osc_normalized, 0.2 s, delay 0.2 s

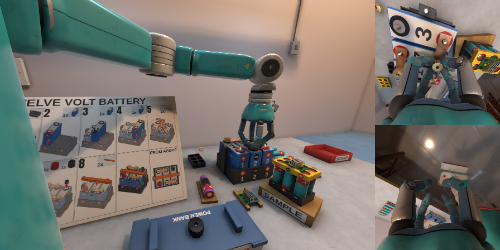R 350 -375 283, 0 0 -100, -82 58 0, 31, tips 0 -23 124, 22 0 123, 0 22 123, -22 0 123. L 545 185 120, 0 0 -100, 52 -85 0, 17, tips 0 15 122, 15 0 122, 0 -15 123, -15 0 122. Base. Head 46 14. Camera 142 67 275, 67 70 -25, 72 -70 0

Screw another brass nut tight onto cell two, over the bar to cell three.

[0.000, 0.000, 0.000, 0.000, 0.000, 0.000, 0.51, 0.000, 0.000, 0.000, 0.000, 0.000, 0.000, 0.000, 0.000, 0.000, 0.000, 0.000, 0.000, 0.000, 0.000, 0.000, -0.009, -0.007, -0.657, 0.97, 0.000, 0.000, 0.000, 0.000, 0.000, 0.000, 0.000, 0.000, 0.000, 0.000, 0.000, 0.000, 0.000, 0.000, 0.000, 0.000, 0.000]
